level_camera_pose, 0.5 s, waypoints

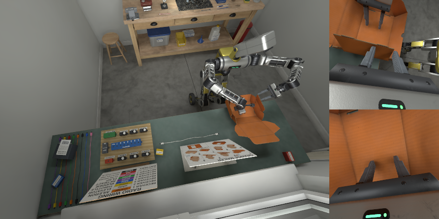R 685 1063 446, 43 90 5, 13 0 -99, 50. L 821 941 528, -61 78 -9, -16 -1 99, 45. Base. Camera 1941, 0 92 40, 100 0 0
R671766362543590505513500401050 L705735382439578491484499599045 B500500500

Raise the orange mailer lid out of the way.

R671769362542591507514501401050 L726726369424562482461479590045
